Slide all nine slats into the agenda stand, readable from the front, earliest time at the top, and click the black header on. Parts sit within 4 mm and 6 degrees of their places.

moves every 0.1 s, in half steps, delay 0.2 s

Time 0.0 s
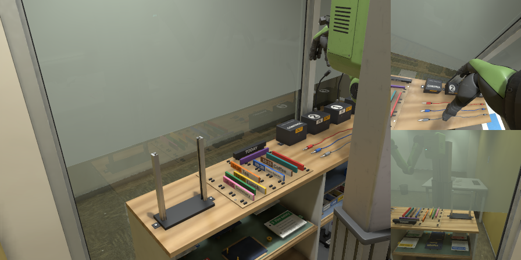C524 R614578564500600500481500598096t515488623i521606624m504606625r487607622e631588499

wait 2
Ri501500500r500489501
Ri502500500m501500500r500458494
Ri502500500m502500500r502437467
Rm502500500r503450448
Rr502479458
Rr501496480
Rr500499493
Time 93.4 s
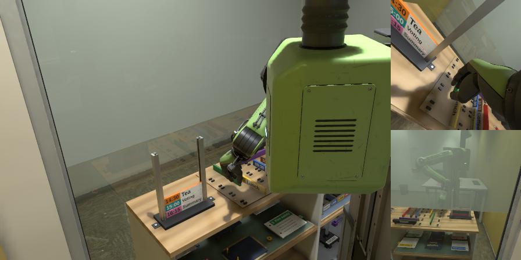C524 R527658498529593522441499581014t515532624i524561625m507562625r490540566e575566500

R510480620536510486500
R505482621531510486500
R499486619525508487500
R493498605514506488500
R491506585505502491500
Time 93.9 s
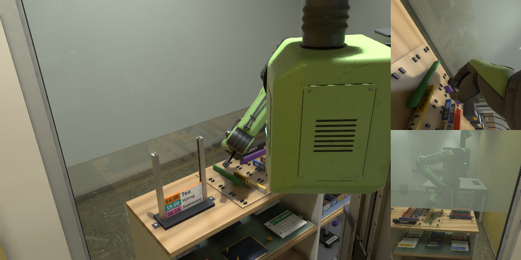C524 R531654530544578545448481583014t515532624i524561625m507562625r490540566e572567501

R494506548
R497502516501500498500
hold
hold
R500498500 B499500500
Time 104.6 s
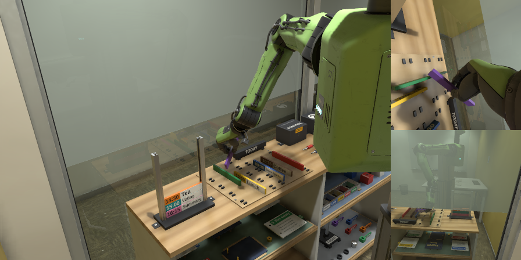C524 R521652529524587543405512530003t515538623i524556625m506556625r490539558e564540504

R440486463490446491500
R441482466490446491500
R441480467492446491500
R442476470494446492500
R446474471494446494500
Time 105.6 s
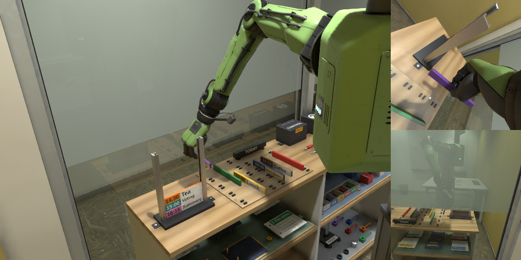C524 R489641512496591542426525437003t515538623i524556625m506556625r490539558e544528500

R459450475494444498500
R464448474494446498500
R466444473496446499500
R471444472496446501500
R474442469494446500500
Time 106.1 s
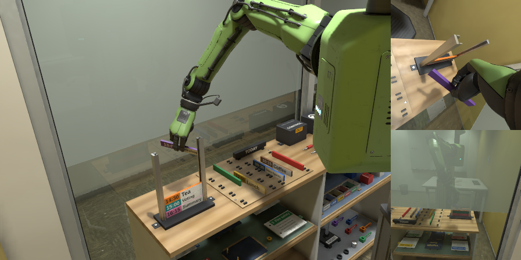C524 R478628505478592531466523409003t515538623i524556625m506556625r490539558e535521496

R479440466490446497500
R484438464489446497500
R489440459487446496500
R498446451485446493500
R511454443485448489500
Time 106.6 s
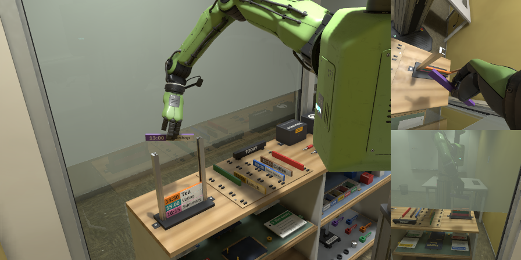C524 R472613496468594511515516402003t515538623i524556625m506556625r490539558e527514490

R524464434482452484500
R532482436483464480500
R535498446487476481500
R527506464491488487500
R518506482496494493500
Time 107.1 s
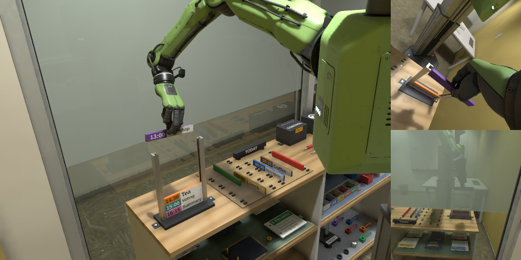C524 R476604479481597485553498415003t515538623i524556625m506556625r490539558e518511483

R508502494
hold
hold
hold
hold
R502504499
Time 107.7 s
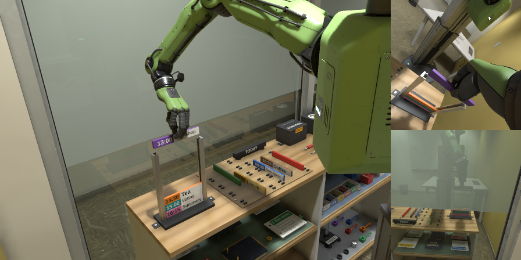C524 R480605476486597482556493418003t515538623i524556625m506556625r490539558e517511483

R502508499502500499500
R502512499
R501514498504500501500
R501518498
R502518499504500501500
R502518499504500501500
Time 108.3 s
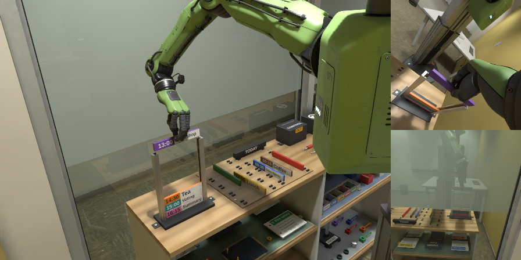C524 R480608475486598483556494418003t515538623i524556625m506556625r490539558e517513483

R501518498505500504500
R501512498
R500506500
hold
hold
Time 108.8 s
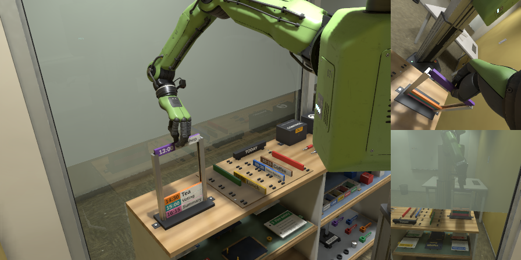C524 R480612475485598486556497418003t515538623i524556625m506556625r490539558e516513482

hold
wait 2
R501502498e500506500
R500512500e500514500
R500526500e500528500
R500538500e500538500
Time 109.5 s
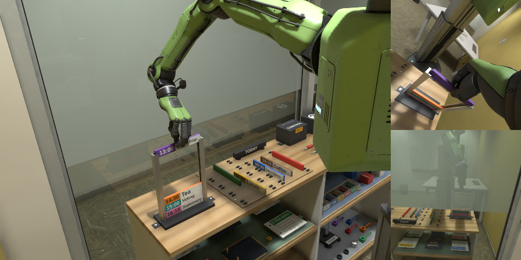C524 R480613475485598486556497418003t515538623i524556625m506556625r490539558e516514482

R498548499e498546499
R498558499e496550499
R498556499e496550499
R498548499e498546499
R500546500e500546500
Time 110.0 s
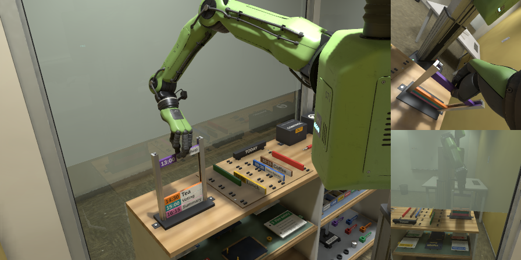C524 R480625475484598487557498418003t514538623i524556625m506556625r490539558e515526482

R500546500e500546500
R498546499e500546500
R498546499e500546500
R498548499e498546499
R498548499e498546499
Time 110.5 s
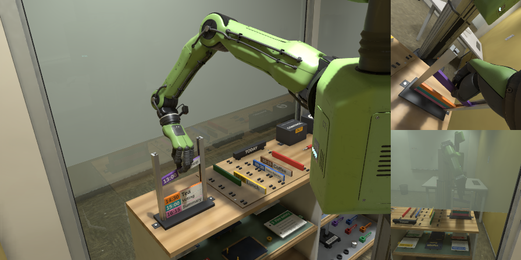C524 R480637475484598487557498418003t514537623i524556625m506556625r490539558e515539482

R498548499e500546500
R498542499e500544500
R500532500e502540501
R500518500e502524501
hold
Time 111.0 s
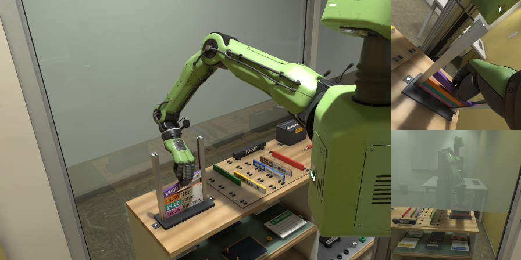C524 R480649475485598487557498418003t514537623i524556625m506556625r490539558e516550482

hold
hold
Rt501509497i499495498m500495498r500499500
Rt501503499i500498499m500498499
Rt500499500i500501500m500501500r500501500
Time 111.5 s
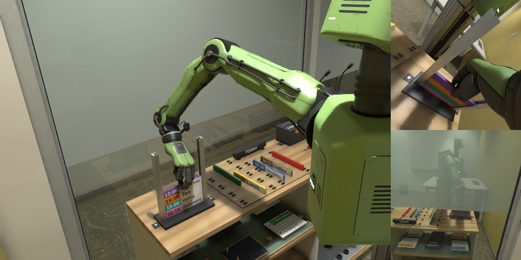C524 R480650475485598486556497418003t514537623i524556625m506556625r490539558e516551482

Rt500498500i500502500m500502500r500501500
R500502500t500497500i500504500m500503500
Rt500498500i500503500
Ri500503500m500503500
Rm500503500r500500504
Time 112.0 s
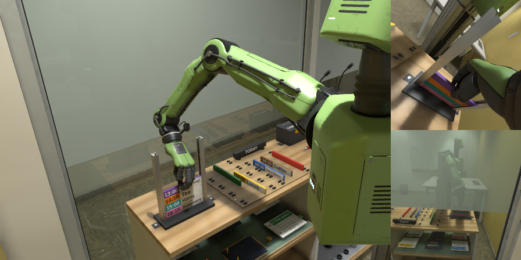C524 R480650475485598486556497417009t514534623i524559625m507558625r490539558e516551482

Ri500502500r500500505
R500494500498500499500t501499501r500500505
R500486500r500501504
R498478499497500497500t501499501r500501503
R498472499495500496500
